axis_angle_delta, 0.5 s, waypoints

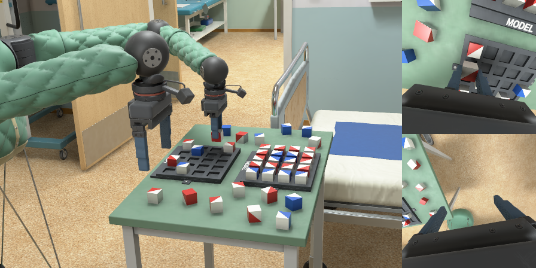R 846 -373 270, 0 0 -100, 0 -100 0, 110. L 783 272 74, 0 0 -100, 0 -100 0, 31. Camera 1277 -1334 695, -30 89 -35, 95 30 -5

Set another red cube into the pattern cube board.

right position: 0.0 0.0 0.0; rotation: -0.60 -0.80 -0.06 0.1
left position: -0.6 -0.5 -2.5; rotation: 0.27 0.82 -0.50 0.1; gripper: 2.1
